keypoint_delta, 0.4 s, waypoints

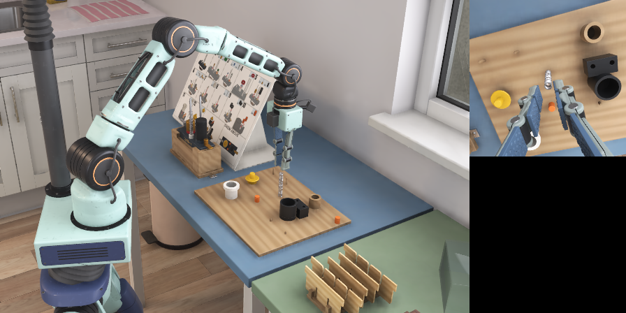R 146 878 1595, 0 100 0, 52 0 -85, 20. Base. Camera 1001, 0 48 88, 100 -1 0

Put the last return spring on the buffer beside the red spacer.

R500536499500499501500499501
